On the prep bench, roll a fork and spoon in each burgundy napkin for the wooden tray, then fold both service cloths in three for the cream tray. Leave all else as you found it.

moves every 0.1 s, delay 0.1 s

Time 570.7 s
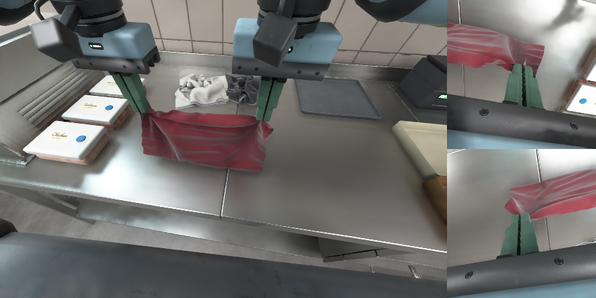C553 R520549306500600500401500516002e591511285 L463552313500600500401500516002e392515289 E506553

R500500500
hold
hold
hold
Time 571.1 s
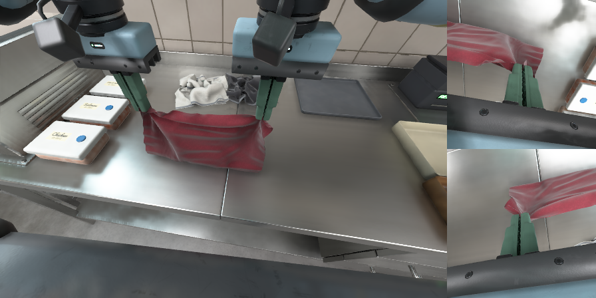C553 R520549306500600500401500516002e591511285 L463552314500600500401500516002e392515289 E506553

hold
R501500509499500500500 L501500509499500500500
R503501519 L503501518498500500500
R504503526498500501500 L504503524498500501500
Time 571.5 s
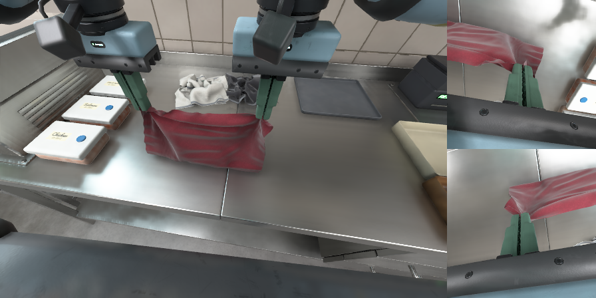C553 R520549307500600500401500516002e591512285 L463552314500600500401500516002e393515290 E506553

R504504528497500501500 L504504526498500501500
R504505529497500500500e490504505 L505505527498500500500
R504507531498500500500e491504504 L505507528498500500500
R505509532498500501500 L504508529497500500500
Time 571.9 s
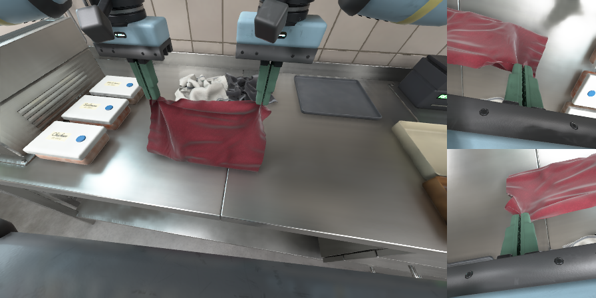C553 R522551320500600495401500516002e587514287 L466553326499600495401500516002e399517294 E506553

R505512531497500501500 L505511530497500501500
R505517531497500500500 L505517530497500501500
R504522531498500500500 L505522529497500501500
R504527529497500501500 L504525527497500500500
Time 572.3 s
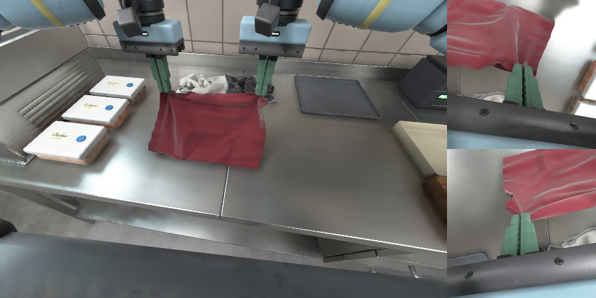C553 R524556334499600490401500516002e582519290 L468558340498600490401500516002e408520299 E506553

R504529527497500501500 L504528525498500500500
R503531524498500500500 L504530522498500500500e519512509
R502532520499500500500 L504531519498500501500e518511507
R502534518499500500500 L503532516
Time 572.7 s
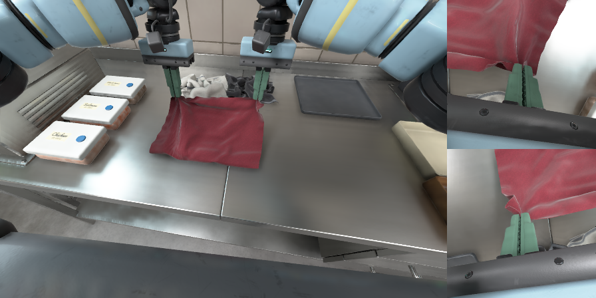C553 R526569345498599485401500516002e574526293 L470570351498599486401500516002e417526304 E506553

R503534516499500500500 L502532514499500500500
R502532512499500500500 L501530511498500500500
R501529509499500501500 L502527509
R500526507e491510501 L502524507
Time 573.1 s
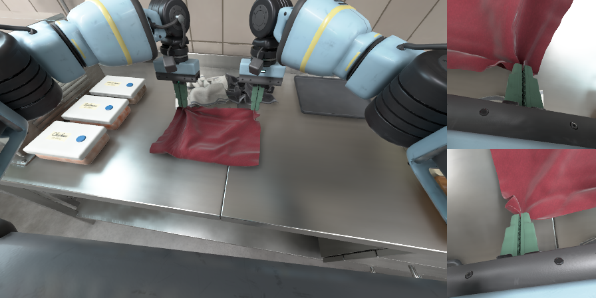C553 R527584352498599483401500516002e568535295 L470584357497598483401500516002e423532306 E506553

R500522506 L501521505
R500517504 L500518504
R501515502 L500513503
R500509501 L500508501
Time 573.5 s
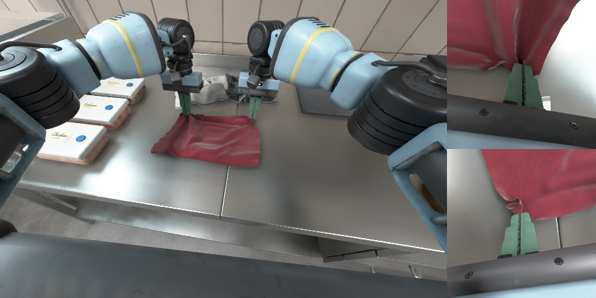C553 R527594355497598483401500516002e564539295 L471594360497598483401500516002e426537307 E506553

R500503500
hold
hold
R500499501500500500510 L501499500500500500510
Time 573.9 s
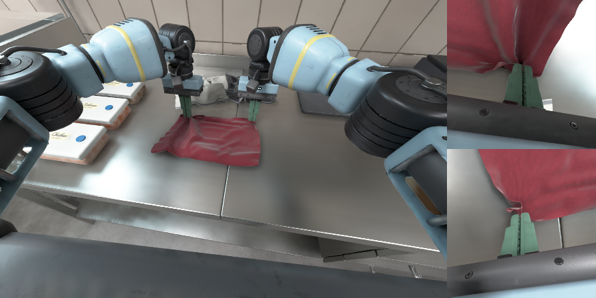C553 R528596355497598483401500516002e564540296 L471596360497599483401500516002e426539307 E506553

R500499501500500500512 L501499501500500500511
R500499500 L500498501
R500498500500500500507 L500498500500500500507
R500497500 L500498500
